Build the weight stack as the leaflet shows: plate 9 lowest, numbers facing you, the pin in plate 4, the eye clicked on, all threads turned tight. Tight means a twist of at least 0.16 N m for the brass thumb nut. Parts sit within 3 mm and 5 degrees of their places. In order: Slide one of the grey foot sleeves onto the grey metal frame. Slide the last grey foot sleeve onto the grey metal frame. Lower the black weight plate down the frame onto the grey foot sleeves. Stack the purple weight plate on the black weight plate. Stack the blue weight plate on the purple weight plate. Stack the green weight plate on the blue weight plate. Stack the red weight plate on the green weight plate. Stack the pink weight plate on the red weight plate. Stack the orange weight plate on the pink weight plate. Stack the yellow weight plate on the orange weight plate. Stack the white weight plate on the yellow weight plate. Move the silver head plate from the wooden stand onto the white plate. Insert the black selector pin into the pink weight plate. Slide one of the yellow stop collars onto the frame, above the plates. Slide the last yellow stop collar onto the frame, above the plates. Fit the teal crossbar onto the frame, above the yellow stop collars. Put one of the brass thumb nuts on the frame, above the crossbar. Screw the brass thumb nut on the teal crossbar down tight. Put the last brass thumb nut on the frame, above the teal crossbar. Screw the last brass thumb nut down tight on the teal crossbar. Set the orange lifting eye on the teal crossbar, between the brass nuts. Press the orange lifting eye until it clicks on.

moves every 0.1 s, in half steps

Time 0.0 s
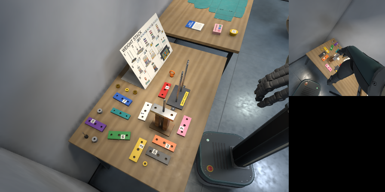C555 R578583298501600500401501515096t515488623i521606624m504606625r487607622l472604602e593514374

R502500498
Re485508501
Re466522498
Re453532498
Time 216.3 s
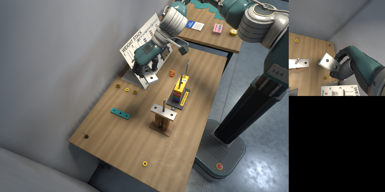C555 R498630367494599510409499459038t516512625i523565625m505564625r490541558l479538554e552583452

R500496463502570500500
R500514461502564500500
R502524464500558500500
R503530470500548498500
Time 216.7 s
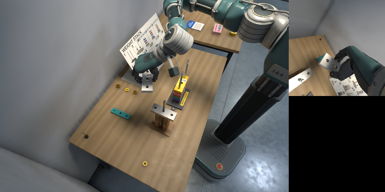C555 R497634360499599512400498504038t516512625i523565625m505564625r490541558l479538554e533586438

R504532472502536498500
R504528480502520500500
R503518486500508500500
R503508495
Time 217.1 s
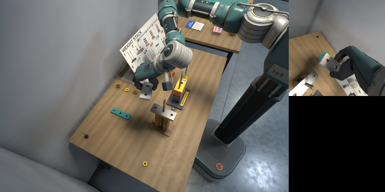C555 R497640356501599513402498518038t516512625i523565625m505564625r490541558l479538554e525589429

hold
hold
hold
B497503496
B488510484
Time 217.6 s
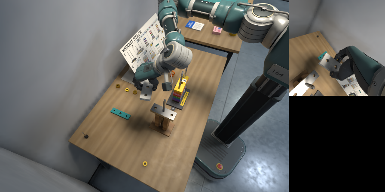C555 R498640356501599513402499518038t516512625i523565625m505564625r490541558l479538554e526589429

B477519467
B466529452
B459535443
B457538439
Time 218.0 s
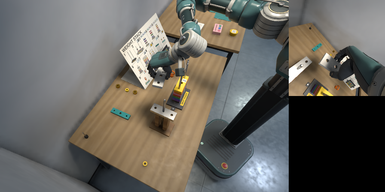C555 R516640375503599513405499530038t516512625i523565625m505564625r490541558l479538554e553589443

B459537441
B465532449
B474523462
B485513478
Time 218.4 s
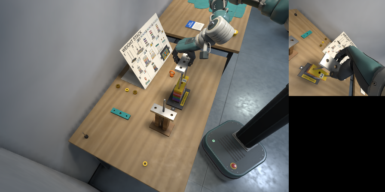C555 R542640393504599512411498545038t516512625i523565625m505564625r490541558l479538554e588589454

hold
hold
hold
hold
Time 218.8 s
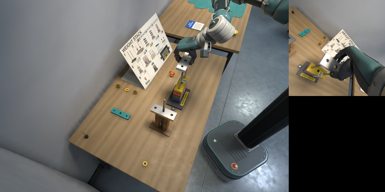C555 R542641394505599512411499546038t516512625i523565625m505564625r490541558l479538554e591589455

hold
hold
hold
hold
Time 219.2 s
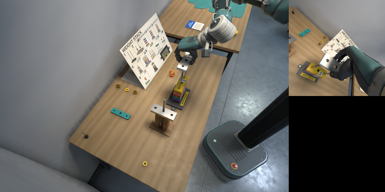C555 R543640394505599512411499546038t516512625i523565625m505564625r490541558l479538554e591589455

hold
hold
R506502499
R508506502
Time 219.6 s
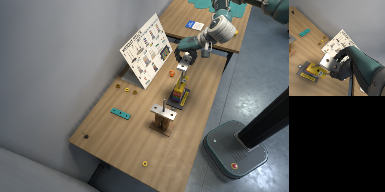C555 R543641394505599512411499546038t516512625i523565625m505564625r490541558l479538554e591589455

R506504501
hold
hold
hold
R502498498500498498500
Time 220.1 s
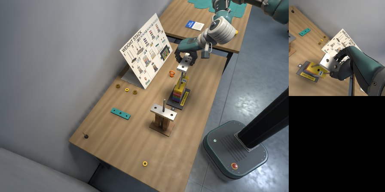C555 R543642394505599512411499546038t516512625i523565625m505564625r490541558l479538554e591589455

R502502498
R505504497500498498500
R505504497498496498500
R505502497498496498500
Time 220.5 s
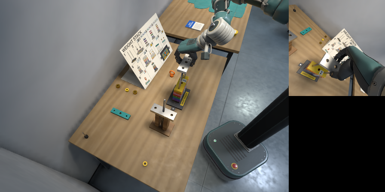C555 R543643394506599512410500544038t516512625i523565625m505564625r490541558l479538554e592589455

R504502499500496498500
R504504499500498498500
R502506498
R502504498
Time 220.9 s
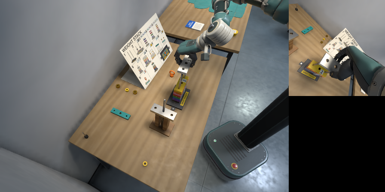C555 R544645394507599512410502543038t516512625i523565625m505564625r490541558l479538554e592590455

R503504497
R504506499
R504506499
R502502498
